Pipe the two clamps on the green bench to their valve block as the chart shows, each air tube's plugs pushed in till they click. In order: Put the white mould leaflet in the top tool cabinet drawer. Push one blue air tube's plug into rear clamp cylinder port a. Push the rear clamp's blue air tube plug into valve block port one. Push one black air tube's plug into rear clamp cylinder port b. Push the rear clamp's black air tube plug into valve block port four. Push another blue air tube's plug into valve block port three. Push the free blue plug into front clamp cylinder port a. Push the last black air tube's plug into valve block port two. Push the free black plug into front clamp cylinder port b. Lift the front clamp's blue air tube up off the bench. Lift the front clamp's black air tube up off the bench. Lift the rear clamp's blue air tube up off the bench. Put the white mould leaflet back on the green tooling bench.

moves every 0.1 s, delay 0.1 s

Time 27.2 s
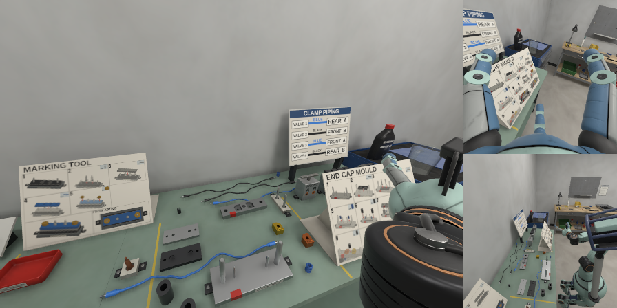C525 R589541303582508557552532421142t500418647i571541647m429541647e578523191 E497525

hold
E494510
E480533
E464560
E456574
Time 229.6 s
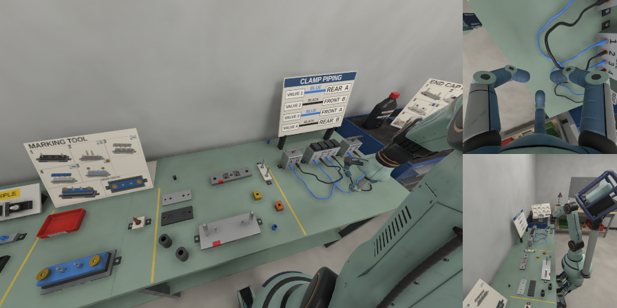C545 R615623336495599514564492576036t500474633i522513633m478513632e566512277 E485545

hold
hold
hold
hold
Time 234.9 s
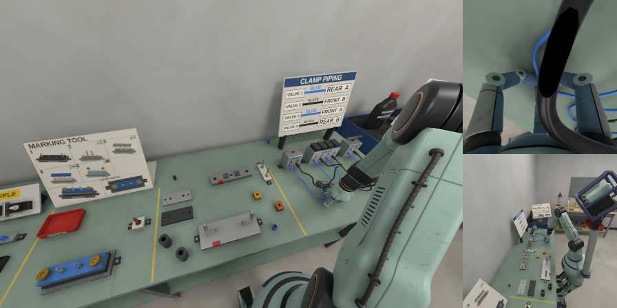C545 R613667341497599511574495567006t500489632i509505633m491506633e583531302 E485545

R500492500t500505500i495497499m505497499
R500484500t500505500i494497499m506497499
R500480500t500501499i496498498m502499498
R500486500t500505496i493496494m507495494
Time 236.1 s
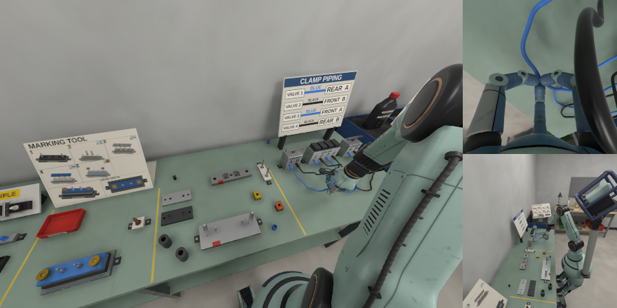C545 R611647349497599514574493567003t500490634i508505635m492505635e574522294 E485545

R492458533505500501500
R491463536505500501500
R489468541505500502500
R488474544505500502500
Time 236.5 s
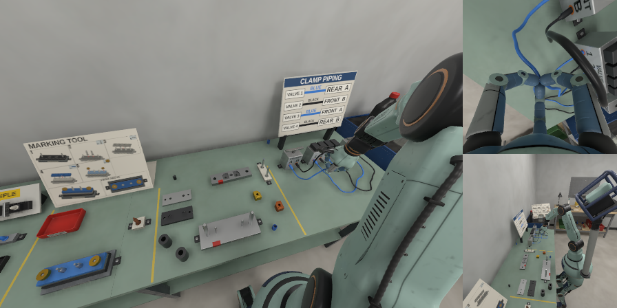C545 R607630365496598521574489566003t500490634i508505635m492505635e570520292 E485545

R488481548506500502500
R487487550507500501500
R487494550507500501500
R487498549506500501500
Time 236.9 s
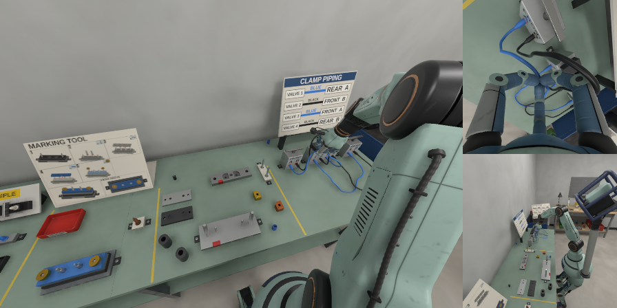C545 R602624383494596528575486565003t500490634i508505635m491504635e569523297 E485545

R488504546506500501500
R490507541506500501500
R491509536506500501500
R491510532506500501500
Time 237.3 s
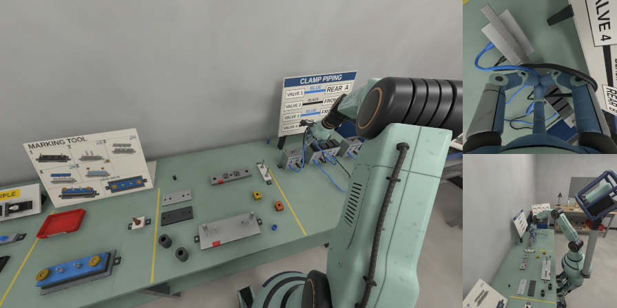C545 R597629404492594534575483564003t500490634i508504635m492502634e570533310 E485545

R492509527505500500500
R493507524504500500500
R494503517t500512491m514496489
hold
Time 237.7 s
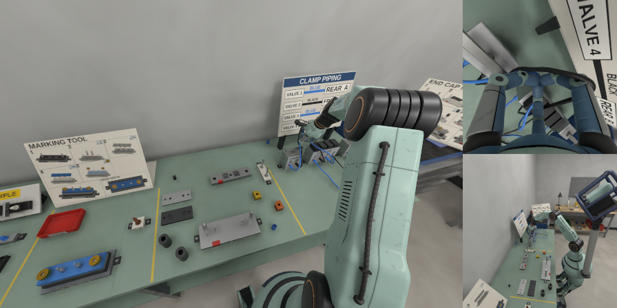C545 R595633412491592538575481563001t500490635i508504635m493500633e571538315 E485545

hold
R497498508501500499500
hold
hold
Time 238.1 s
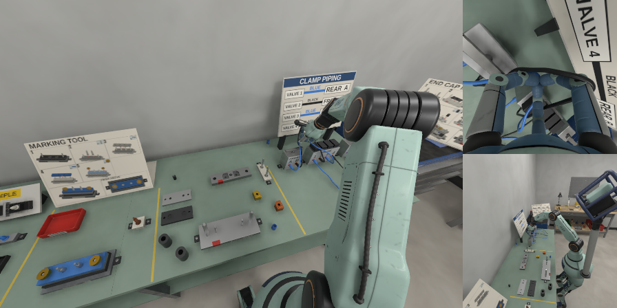C545 R595633412490592539575481564001t500490635i508504635m492500633e571538315 E485545

hold
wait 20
R497496504
R501489488498501498500
R506481469496501497500
